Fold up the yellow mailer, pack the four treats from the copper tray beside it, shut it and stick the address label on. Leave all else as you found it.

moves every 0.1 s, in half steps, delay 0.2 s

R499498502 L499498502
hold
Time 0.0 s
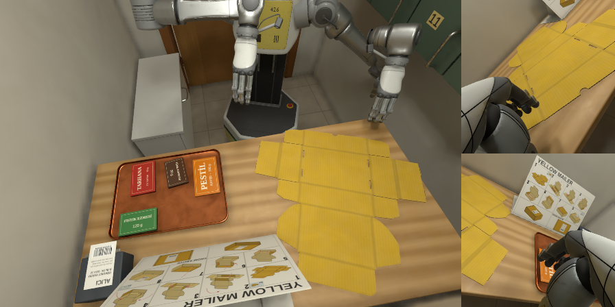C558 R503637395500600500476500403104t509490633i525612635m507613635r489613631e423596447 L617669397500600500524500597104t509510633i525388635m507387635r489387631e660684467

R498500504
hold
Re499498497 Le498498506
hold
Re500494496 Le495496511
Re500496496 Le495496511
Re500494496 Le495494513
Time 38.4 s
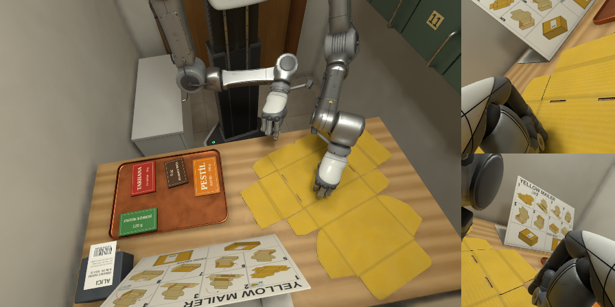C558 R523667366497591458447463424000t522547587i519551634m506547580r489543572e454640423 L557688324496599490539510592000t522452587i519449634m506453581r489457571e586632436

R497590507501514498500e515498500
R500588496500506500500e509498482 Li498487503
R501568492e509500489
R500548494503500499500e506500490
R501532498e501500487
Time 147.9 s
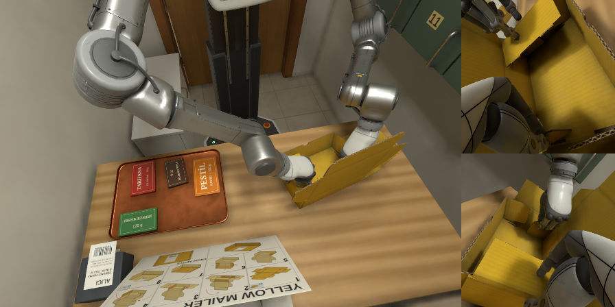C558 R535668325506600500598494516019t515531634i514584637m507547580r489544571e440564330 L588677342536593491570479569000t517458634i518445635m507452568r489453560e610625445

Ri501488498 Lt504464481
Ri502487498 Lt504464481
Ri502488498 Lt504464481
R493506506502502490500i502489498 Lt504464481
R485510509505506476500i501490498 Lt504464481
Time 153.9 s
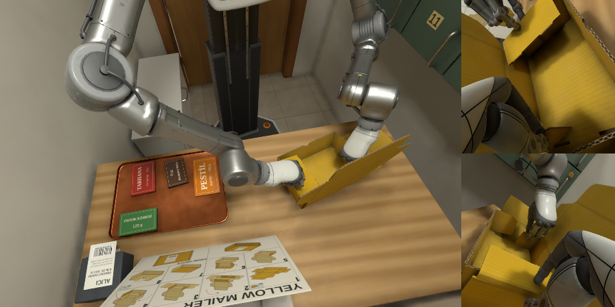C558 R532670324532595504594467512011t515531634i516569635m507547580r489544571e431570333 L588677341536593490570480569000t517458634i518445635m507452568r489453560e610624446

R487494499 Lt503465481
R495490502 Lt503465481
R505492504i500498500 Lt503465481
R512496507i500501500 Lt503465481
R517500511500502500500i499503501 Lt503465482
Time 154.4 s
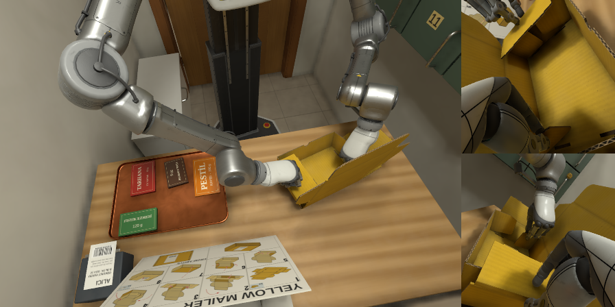C558 R531668324532595504594468511009t515531634i517564634m507547580r489544571e430569333 L587677341536593490570480569000t517458633i518445635m507452568r489453560e609625445

R517504511i499504501 Lt503465482
R511510509499500502500i499505501 Lt503465482
R509516504500498506500i499504501 L501506503503500499500t503465481
R507518503498498510500i499504501 Lt503465481
R506520500498498514500i499503501 Lt503465481
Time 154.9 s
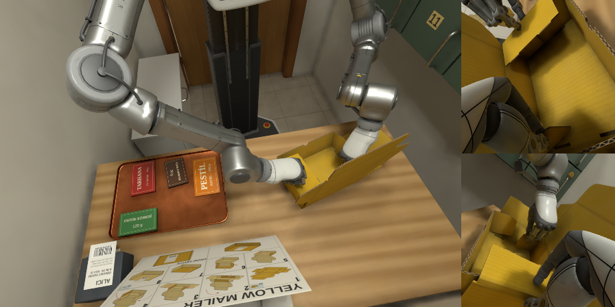C558 R534669326531595504594469511011t515531634i517569635m507547581r489544571e431572334 L587677341537593490570480569000t517458633i518445635m507452568r489453560e609625445

R502524501498496516500 Lt503465481
R504520500497494518500 Lt503465481
R507518503496492524500i500499500 Lt503465482
R509520504495492533500i500497499 L502504501t503465481
R510524502493492538500i501495499 L502504501500500500500t503465481
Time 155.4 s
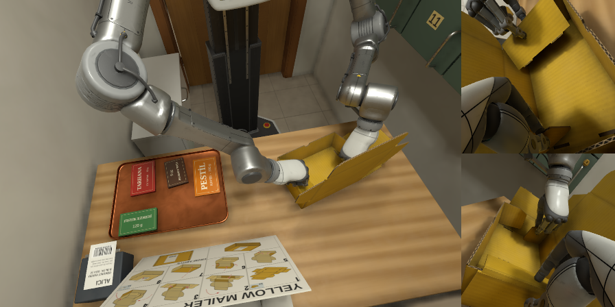C558 R536673326517598503597483517014t515531634i515575636m507547581r489544571e442567331 L587677341537593491570479569000t517458633i518445635m507452568r489453560e609625445

R506528502491494542500i501493499 Lt503465481
R499534502491500544500i501490499 Lt503465481
R493538501491506544500i502488499e581494507 Lt503465481
R487540499492506546500t501507499i502487498e583498513 Lt503465481
R483544499493504544500t502510499i502487499e580502516 Lt503465481
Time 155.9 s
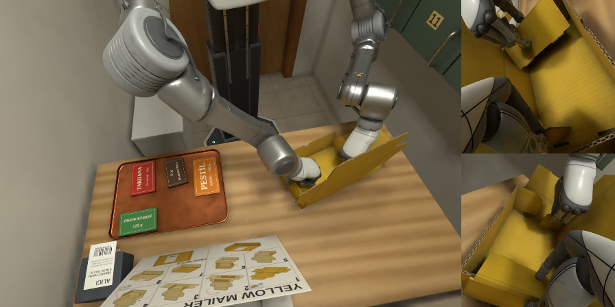C558 R539674327488599496597513520022t514523635i515576636m507547581r489544571e462557329 L588677342537593490570480569000t517458633i518445635m507452568r489453560e609624445

R477544499497502533500t503513498i502487499e555508514 Lt503465481
Rt503518497i502488499e529518510 Lt503465481
Rt504521496i502488499 Lt503465481
Rt504524496 Lt503465481
Rt505526495i502487500 Lt503465481
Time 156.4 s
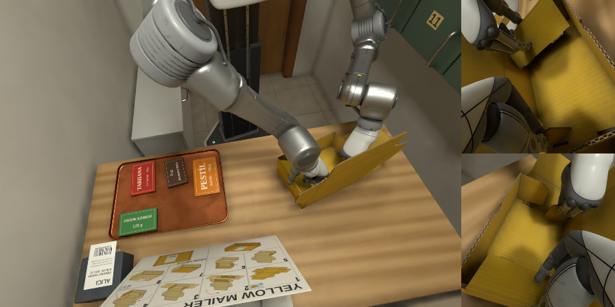C558 R541674327475596494595526519026t513519636i516573635m507547580r489544571e471555330 L588677342536593490570480569000t517458633i518445635m507452568r489453560e609625445

R467544497499504517500t505527494i502486500 Lt503465481
Rt505529493 Lt503465481
R466546494500504522500t506531492i502485498 Lt503465481
Rt506533491 Lt503465481
R466548494t506534491i502484497 Lt503465481
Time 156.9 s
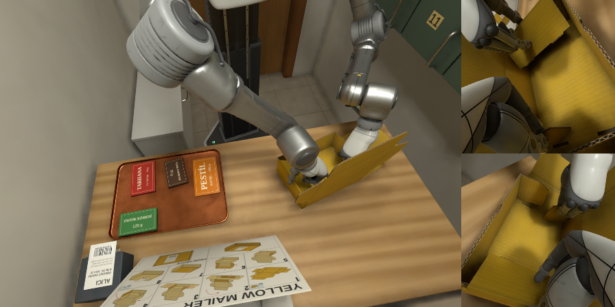C558 R540674327475597494595526519024t513520636i516574637m507547580r489544571e470555330 L588677342537593490570480569000t517458633i518445635m507452568r489453560e609625445

Rt507535490i503483496 Lt503465481
R464548494t507536490i503482496 Lt503465481
Ri503481496 Lt503465481
R466548494t507536489i503479496 Lt502465481
Rt507536489i503477495 Lt502465481
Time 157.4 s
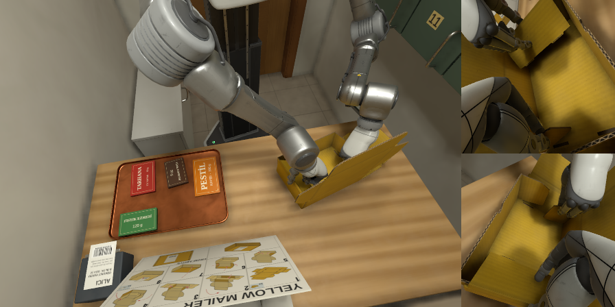C558 R540674327475597494595526519023t514523635i516576636m507547581r489544571e470555330 L588677342537593490570480569000t517458633i518445635m507452568r489453560e609625445

Rt507537489 Lt502465481
Ri503475494 Lt502465481
Rt507537488i504474494 Lt502465481
Ri504473493 Lt502465481
Ri504472493 Lt502465481
Ri504471492 Lt502465481
Ri504470492 Lt502465481
R471548497i505469491 Lt502465481
Lt502465481
R471548497498506521500 Lt502465481
Rt507538487i505469490 Lt502465481
